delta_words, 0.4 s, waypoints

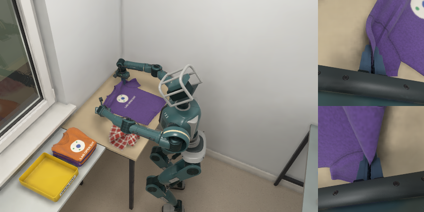R -181 1623 1899, 10 99 2, -90 8 42, 3. L -304 1622 1555, -6 72 69, 100 6 3, 3. Base. Camera 1649, 5 70 71, 100 -7 0

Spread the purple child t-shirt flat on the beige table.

R left 12 away 6 tipaway 0 open 3 L left 2 down 2 near 2 tipaway 1 open 2 B500500500
